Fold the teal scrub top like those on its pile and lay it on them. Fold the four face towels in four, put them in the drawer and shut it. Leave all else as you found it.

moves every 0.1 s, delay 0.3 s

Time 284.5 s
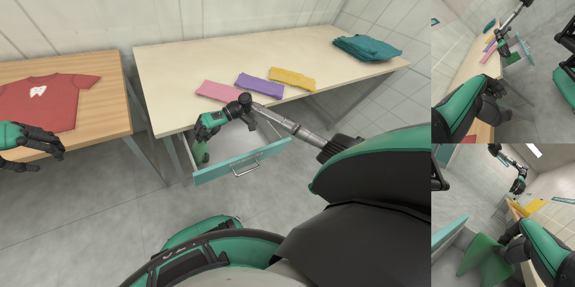C557 R492620329455588481419452466003t520533625i521552626m508550627r487547622l472549609e585577288 L398584284508599506421510439035t515478624i521428625m504428625r488428622l472425609e375538186 E477549

R518514508501500497500
R517514507502500497500
R515514506502500496500
R514514506502500495500e501496503
R513514506502500496500
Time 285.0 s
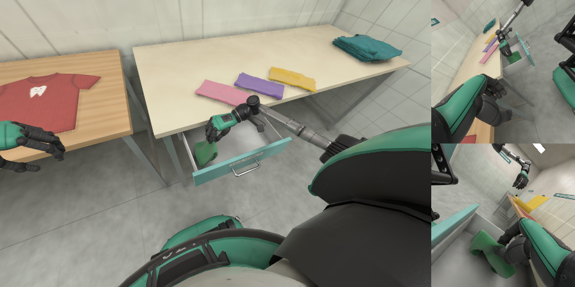C557 R504629333460590484417457465003t520533625i521552626m508550627r487547622l472549609e586577287 L398584284508599506421510439035t515478624i521428625m504428625r488428622l472425609e375538186 E477549

R513512506502500496500
R512512504502500495500
R511511504502500495500
R510511504502500496500
R510510504502500496500
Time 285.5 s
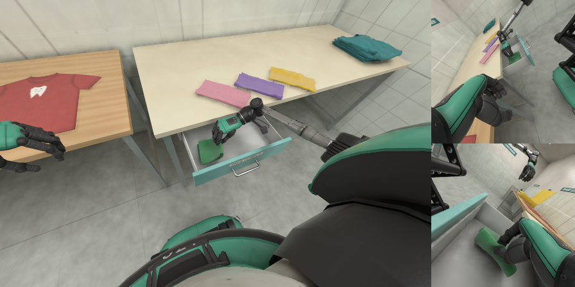C557 R511636337468594487413466464003t520533625i521551626m508550626r487547622l472549609e587576288 L398584284508599506421510439035t515478624i521428625m504428625r488428622l472425609e375538186 E477549

R510509504502500495500
R508508504502500496500
R505505502
R502501500500500499500
hold
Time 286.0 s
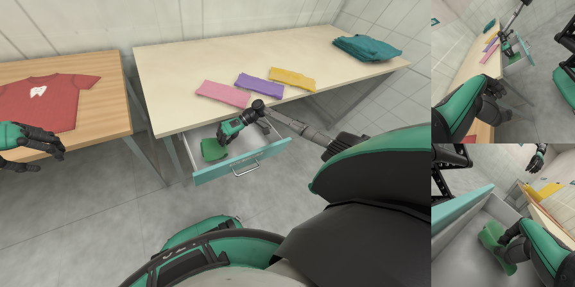C557 R516641339475596490411473463003t520533625i521551626m508550626r487547622l472549609e587576288 L398584284508599506421510439035t515478624i521428625m504428625r488428622l472425609e375538186 E477549

hold
R496493499500500502500
R493486498499500504500
R493482497498500505500
R494481497497500505500
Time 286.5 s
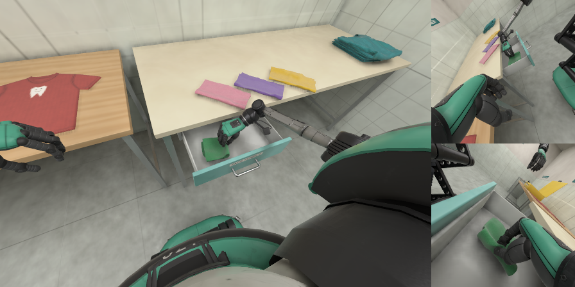C557 R516640339474596490411472463003t520533625i521551626m508550626r487547622l472549609e587575288 L398584284508599506421510439035t515478624i521428625m504428625r488428622l472425609e375538186 E477549

R496480497497500505500
R497478498498500505500
R500476500498500506500e506494501
R502475501497500506500e506493501
R505479503497500505500e505495501
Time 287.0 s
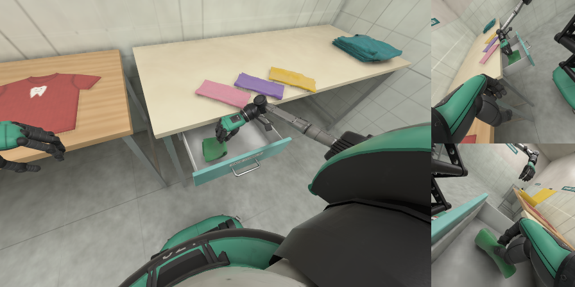C557 R512630337466593486414463464003t520533625i521551626m508550626r487547622l472549609e589574287 L398584284508599506421510439035t515478624i521428625m504428625r488428622l472425609e375538186 E477549

R507486503498500504500e503496500
R515493506e503496500
R522498509e503496501
R527502511e502497502
R528503512e500497503
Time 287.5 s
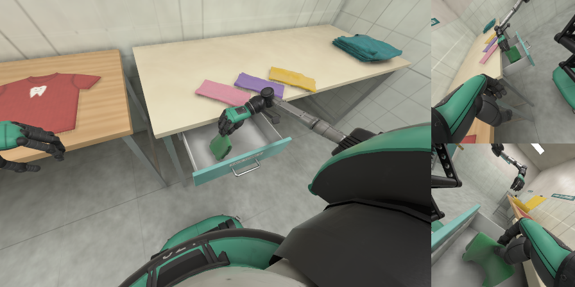C557 R516620339459589483418455465003t520533625i521552626m508550627r487547622l472549609e592571288 L398585284508599506421510439035t515478624i521428625m504428625r488428622l472425609e375538186 E477549

R527506511501500498500e499497503
R525510510502500496500e499497505
R523513510502500494500
R521515509502500493500
R519515508503499494500
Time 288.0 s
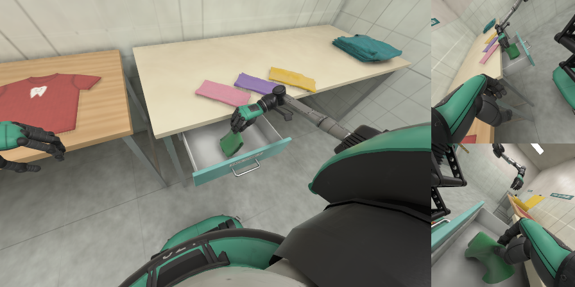C557 R530623345461590484417457465003t520533625i521552626m508550627r487547622l472549609e592569289 L398585284508599506421510439035t515478624i521428625m504428625r488428622l472425609e375538186 E477549

R518515507503499494500
R516516507503500493500
R515515506503500493500
R514514506503500493500
R513514505503500493500
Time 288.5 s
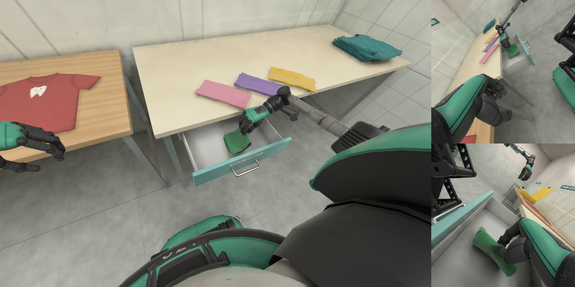C557 R541632349472595488412469463003t520533625i521551626m508550626r487547622l472549609e590569291 L398584284508599506421510439035t515478624i521428625m504428625r488428622l472425609e375538186 E477549

R511513505503500494500
R510511505503500494500
R509510504503500494500
R508509503502500495500
R505505502501500497500
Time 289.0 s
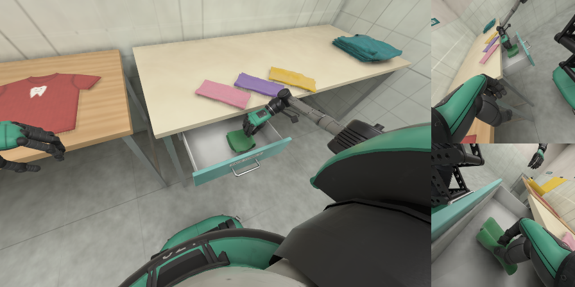C557 R548639352483598493409482462003t520532625i521551626m508550626r487547622l472549609e588569292 L398584284508599506421510439035t515478624i521428625m504428625r488428622l472425609e375538186 E477549

R501501500501500498500
hold
hold
Rt500536484i498481491
Rt498525490i499489495m496498497r499508501l498507502
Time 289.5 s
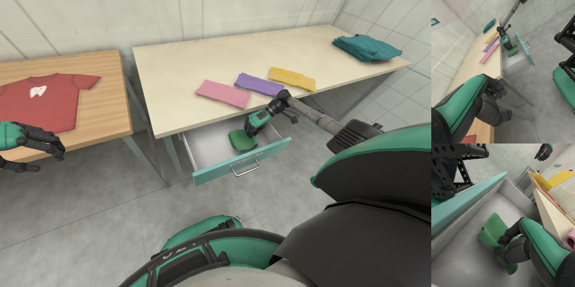C557 R551642353488599495409487461003t520532625i521551626m508549626r487547622l472549609e588569292 L398584284508599506421510439035t515478624i521428625m504428625r488428622l472425609e375538186 E477549

Rt496501498i500512501m496514500r499519501l497517502
Rt495483500i500523501m499526500r500527500l500525501
Rt495479500i499525499m499528500r500519500l500523499
Rt497482500i499518498m499517499r502509499l502514498
Rt499494499m499506499r501507499l502508498
Ri500502500
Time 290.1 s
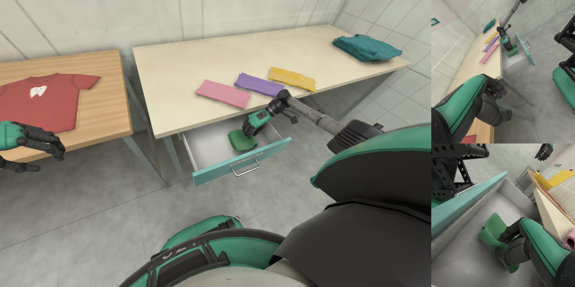C557 R551642353488599495409487461029t516524625i521568627m505569626r486570623l471571611e589569292 L398584284508599506421510439035t515478624i521428625m504428625r488428622l472425609e375538186 E477549

Rm500499500
hold
Rt500501501
hold
hold
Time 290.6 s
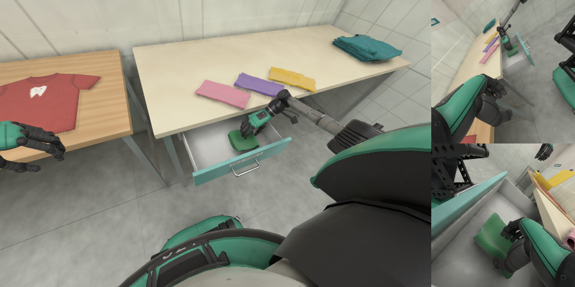C557 R551642353488599495409487461051t515514624i521580626m504579625r487580622l473582609e589569292 L398584284508599506421510439035t515478624i521428625m504428625r488428622l472425609e375538186 E477549

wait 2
R500497500
R500493500501500498500
R500488500501500497500
R500485500501500497500
R499480499501501497500
R497474499501501497500
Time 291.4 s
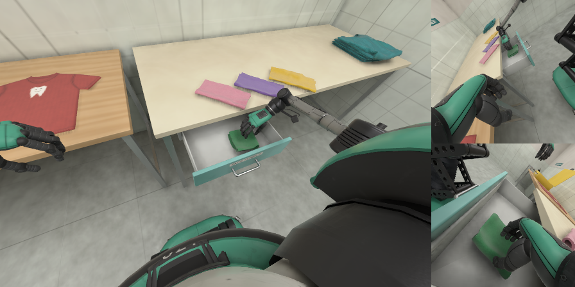C557 R551639353491599496408490461050t515515625i521580626m504579625r487580622l473582609e591568292 L398584284508599506421510439035t515478624i521428625m504428625r488428622l472425609e375538186 E477549

R496467499501501497500
R494462498501502498500e516480497
R493460498501504498500
R492460500500506499500
R489461505500509500500
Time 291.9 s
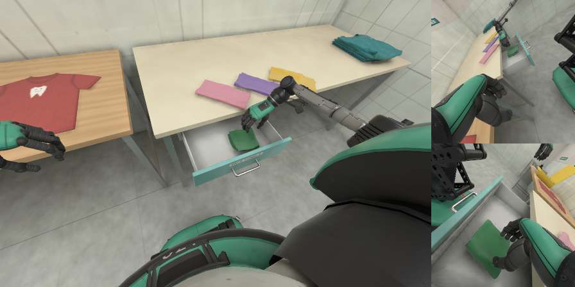C557 R549624353496600499407496463050t515515625i521580626m504579625r487580622l473582609e598560290 L398584284508599506421510439035t515478624i521428625m504428625r488428622l472425609e375538186 E477549

R487463510500511500500
R486471514500512500500
R484479517500513500500
R481485521500514499500
R479489525500515499500
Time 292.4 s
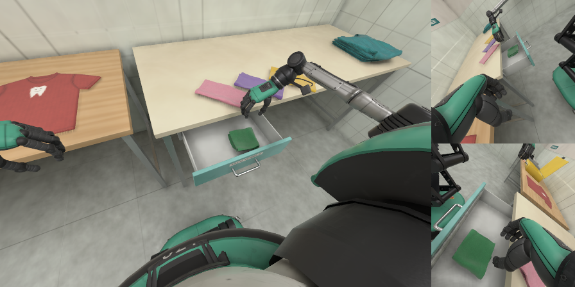C557 R542603357498600500402498482050t515515625i521580626m504579625r487580622l473582609e601554290 L398584284508599506421510439035t515478624i521428625m504428625r488428622l472425609e375538186 E477549

R478491528500515499500
R478492531501515499500
R478495531501514499500
R479497530501513499500
R480500529501512500500
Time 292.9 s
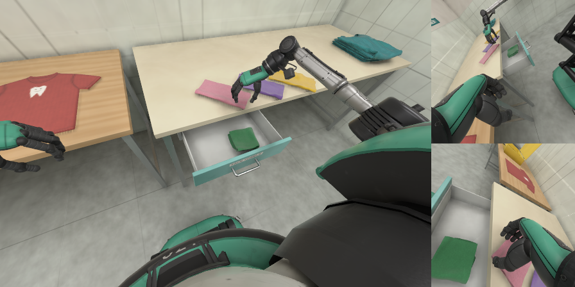C557 R531598372500600500400500510050t515515625i521580626m504579625r487580622l473582609e592557297 L398584284508599506421510439035t515478624i521428625m504428625r488428622l472425609e375538186 E477549

R482502527501510500500
R483504526501509500500
R484506525501509500500
R485508523501508499500
R486508522501507499500
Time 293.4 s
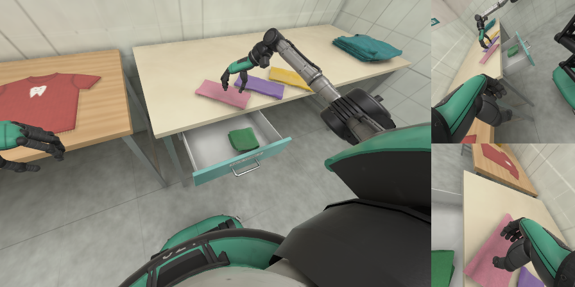C557 R521598387499600499405500530050t515515625i521580626m504579625r487580622l473582609e577557306 L398584284508599506421510439035t515478624i521428625m504428625r488428622l472425609e375538186 E477549

R487509521501506500500
R489509519501505500500
R494506511
hold
hold
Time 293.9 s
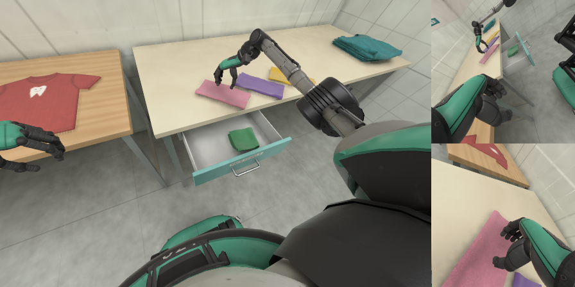C557 R514603397499600499409500541050t515515625i521580626m504579625r487580622l473582609e562555311 L398584284508599506421510439035t515478624i521428625m504428625r488428622l472425609e375538186 E477549

hold
hold
hold
R501505499
R501512497
R502516496500501500500
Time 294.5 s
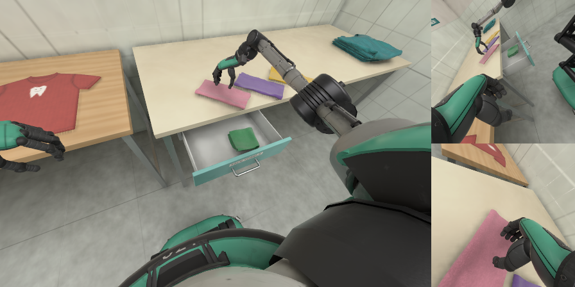C557 R514603398500600500409500541050t515515625i521580626m504579625r487580622l473582609e561555312 L398584284508599506421510439035t515478624i521428625m504428625r488428622l472425609e375538186 E477549

R502518496e504505497
R502516497e503504498
R502514497
R501509498
hold
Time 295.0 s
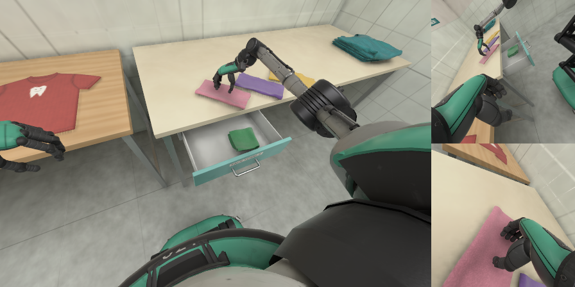C557 R515611397500600500409500542050t515515625i521580626m504579625r487580622l473582609e563558310 L398584284508599506421510439035t515478624i521428625m504428625r488428622l472425609e375538186 E477549

Rt501499500
hold
Rt501502500i500497500m500498501r500497500l500496500
Rt501505500i500495500m500495500r500495500l500494500
Rr500495500l500494500
Rt501505500i500495500m500495500r500495500l500494500
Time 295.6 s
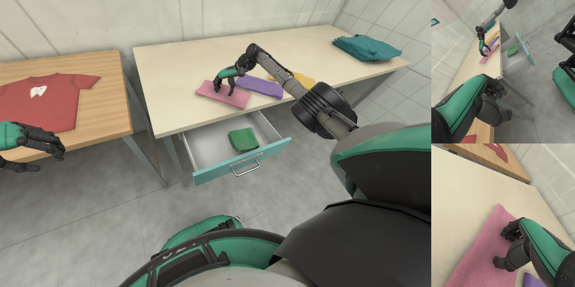C557 R515612397500600501409499542050t514515625i521579625m504579625r487579622l473581609e563559310 L398584284508599506421510439035t515478624i521428625m504428625r488428622l472425609e375538186 E477549

Rt501505500i500495500m500495500r500495500l500495500
Ri500495500m500495500r500495500l500495500
Rt501505500i500494500m500495500r500495500l500495500
Rt500506500i500494500m500495500r500495500l500495500
Rt500506500i500494500m500495500r500495500l500495500
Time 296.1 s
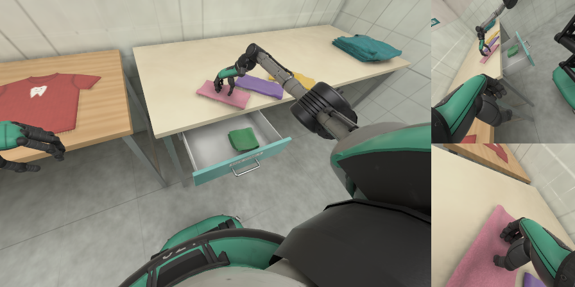C557 R515612397500600501409499542038t515519625i521572626m504571625r487570622l473571609e563559310 L398584284508599506421510439035t515478624i521428625m504428625r488428622l472425609e375538186 E477549

Rt500507500i500494500m500495501r500495500l500496500
Rt501507500i501494500m500496501r500495500l500496500
Rt501508500i501494500m500495500r500495500l499496500
Rt501508500i500493500m500494500r500495500l499496500
Rt500508500i500493500m500495500r500495500l500496500
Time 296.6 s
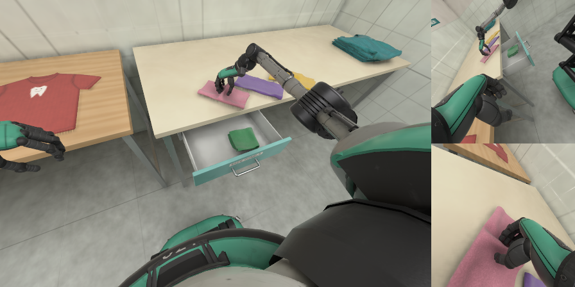C557 R515612397500600501409499542023t515525625i521564626m504563626r487562622l473564609e563559310 L398584284508599506421510439035t515478624i521428625m504428625r488428622l472425609e375538186 E477549

Rt500509499i500493499m500495500r500495500l500495500
Rt500510499i500492499m500494500r500495500l500495500
Rt500504499i500492499m500494500r500494500l500495500
Ri500498499m500494499r500494500l500495500
Rm500493499r500494500l500495500
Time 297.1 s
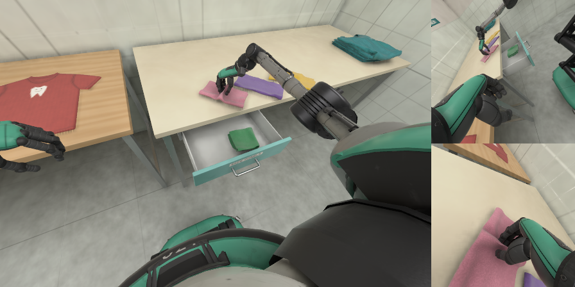C557 R515612397500600501409499542010t514531626i521556626m504556626r487554622l472556609e563559311 L398584284508599506421510439035t515478624i521428625m504428625r488428622l472425609e375538186 E477549

Rm500493499r500495499l500495500
Rt501513497i499494498m500497498
Rt503526491i499487496m501495496
Rt505537484i499481493m501492495
Rt505539481i499480491m501490494
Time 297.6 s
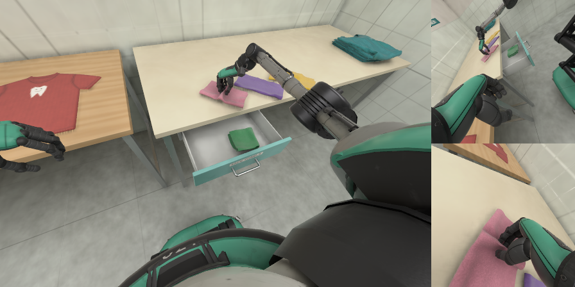C557 R515612397500600501409499542007t514531625i521555625m503552626r487547621l472549609e563559311 L398584284508599506421510439035t515478624i521428625m504428625r488428622l472425609e375538186 E477549

Rt505538482
Ri497482491m501489495
Ri500481491
hold
Rt506538482
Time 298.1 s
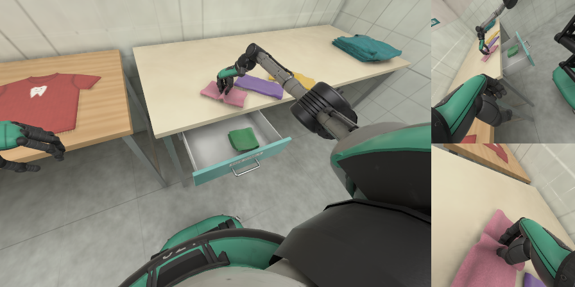C557 R515612397500600500409499542004t513534625i519553625m502552625r487547621l472549609e563559311 L398584284508599506421510439035t515478624i521428625m504428625r488428622l472425609e375538186 E477549

R501504500
R501495500i500480491
R501484500
R500475501m503488495
R500471500m503488494
R500470499m502487494
R500470500500500501500
R500470501t506538482
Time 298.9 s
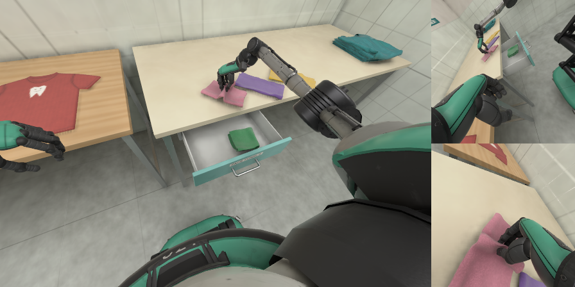C557 R515605396500600500409500542003t513535625i520553626m503553626r487547621l472549609e565556310 L398584284508599506421510439035t515478624i521428625m504428625r488428622l472425609e375538185 E477549

R500470500500500501500i499479491
R500469497501499502500i499478490
R500469494501496503500t506539481
R500470488501492504500
R498473482501488505500e513495497
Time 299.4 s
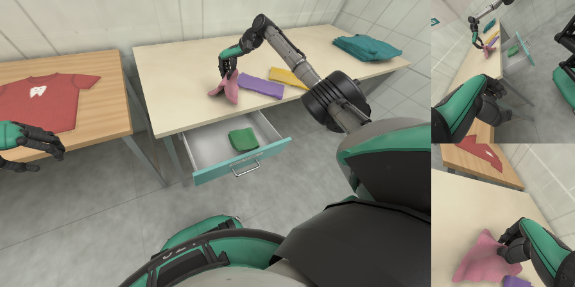C557 R515587396497600501409497541003t514535625i521553626m501552626r487547621l472549609e568552311 L398584284508599506421510439035t515478624i521428625m504428625r488428622l472425609e375538186 E477549

R497483478501487505500
R496492476501487504500m504487494
R494498473500487503500
R493499470500486502500
R492499468499486502500m502487493
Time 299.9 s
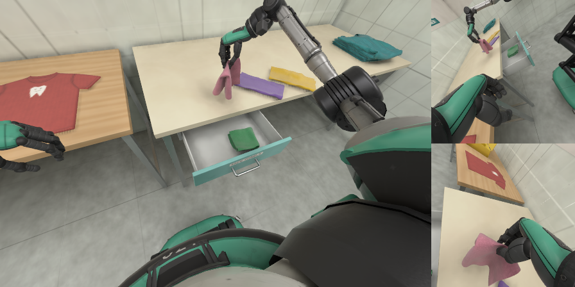C557 R514575388490599503404490524002t514535625i521553626m501552626r487547621l472549609e575551309 L398584284508599506421510439035t515478624i521428625m504428625r488428622l472425609e375538186 E477549

R491499466499487502500
R491500466499487502500
R491500467499488502500
R492500468499488502500
R492501470499489502500t504538481
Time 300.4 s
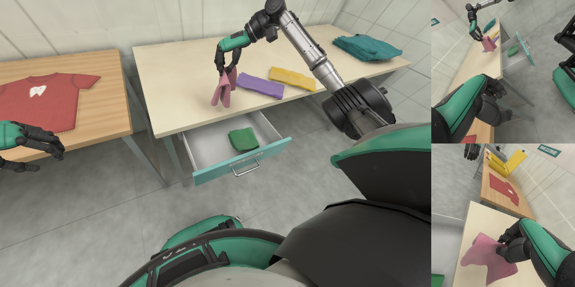C557 R509575371486599500401486500002t515536625i521553626m501551627r487547621l472549609e580555305 L398584284508599506421510439035t515478624i521428625m504428625r488428622l472425609e375538186 E477549

R493503472499490502500
R494505473499490502500
R494506474499491502500e507502494
R494506475499492502500
R495506476499492502500
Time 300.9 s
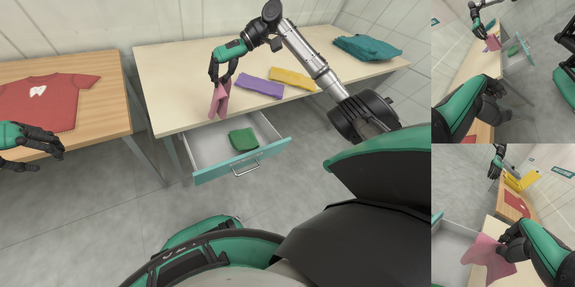C557 R505576354483598497404483480002t516536625i521554626m501551626r487547621l472549609e584558302 L398584284508599506421510439035t515478624i521428625m504428625r488428622l472425609e375538186 E477549

R495507478499492502500i498476489
R495506480499493502500
R496506483499495501500
R498503490
R499501496
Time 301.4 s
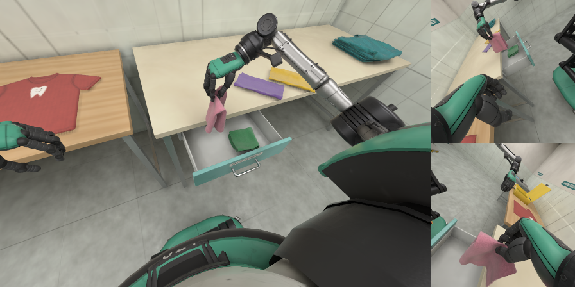C557 R501579341480598493409479466001t517537625i521555627m501551626r487547621l472549609e587560299 L398585284508599506421510439035t515478624i521428625m504428625r488428622l472425609e375538186 E477549

R500499499500499500500
hold
hold
R500500500
hold
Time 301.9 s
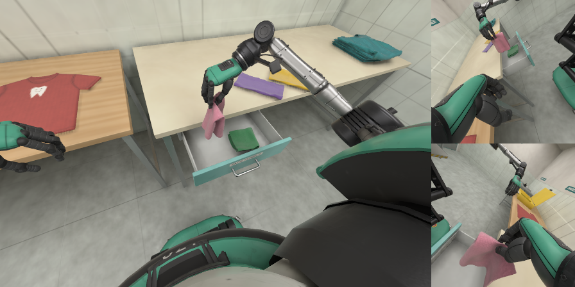C557 R500581338480598492410478462001t517537625i521555627m501551626r487547621l472549609e587561299 L398585284508599506421510439035t515478624i521428625m504428625r488428622l472425609e375538186 E477549

hold
hold
hold
hold
hold
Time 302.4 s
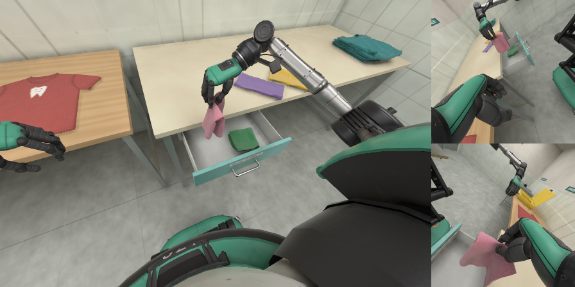C557 R500581338480598492410478462001t517537625i521555627m501551626r487547621l472549609e587561299 L398585284508599506421510439035t515478624i521428625m504428625r488428622l472425609e375538186 E477549

hold
hold
hold
hold
hold
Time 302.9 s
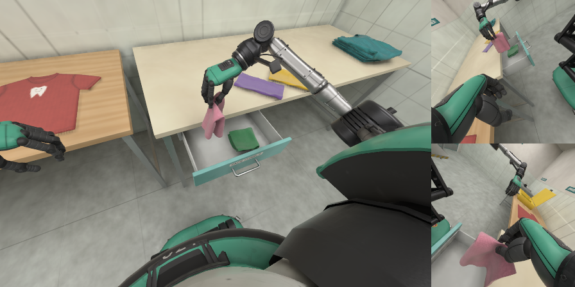C557 R500581338480598492410478462001t517537625i521555627m501551626r487547621l472549609e587561299 L398585284508599506421510439035t515478624i521428625m504428625r488428622l472425609e375538186 E477549

hold
hold
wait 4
R501506494500499501500
R501512488500497501500
R501516487499496501500
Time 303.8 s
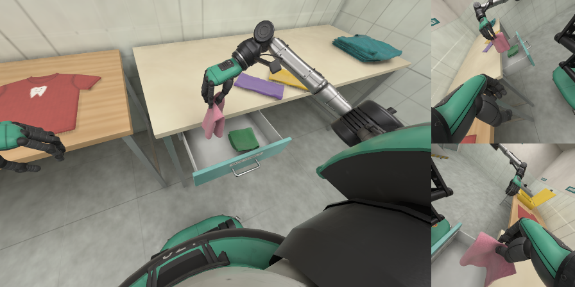C557 R500581338480598492410478462001t517537625i521555627m501551626r487547621l472549609e587561299 L398585284508599506421510439035t515478624i521428625m504428625r488428622l472425609e375538186 E477549

R500517488499497502500
R498519492499498502500
R497521495499499502500
R495523497498500503500
R494524497498500504500
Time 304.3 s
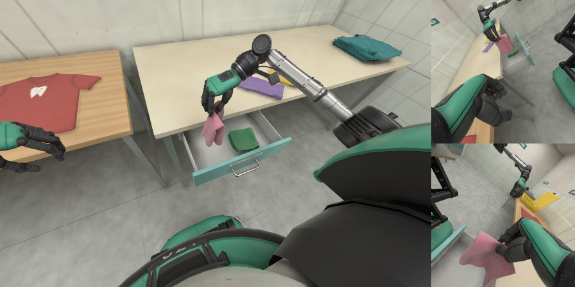C557 R500589332478597489413475458001t517537625i521555627m501551626r487547621l472549609e590564295 L398585284508599506421510439035t515478624i521428625m504428625r488428622l472425609e375538186 E477549

R493523497498500505500
R492522496498500505500
R489519495497500507500
R485517493496500508500e493512496
R483517493496500508500
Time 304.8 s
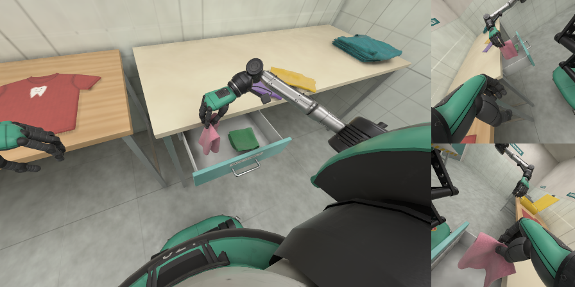C557 R497601330471595486415468459001t517537625i521555627m501551626r487547621l472549609e588570292 L398585284508599506421510439035t515478624i521428625m504428625r488428622l472425609e375538186 E477549

R483517493496500508500
R485516493497500509500
R487517494497500508500
R489517495497501507500
R491517496497500506500
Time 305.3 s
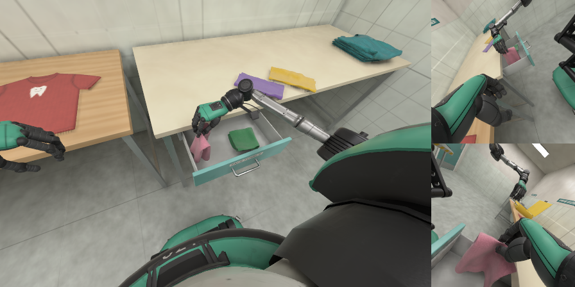C557 R488610327458588479421453462001t517538625i521556627m501551627r487547621l472549609e583578289 L398584284508599506421510439035t515478624i521428625m504428625r488428622l472425609e375538186 E477549

R497517498
R504516501
R510511504
R515506506501500499500
R520502508501501498500
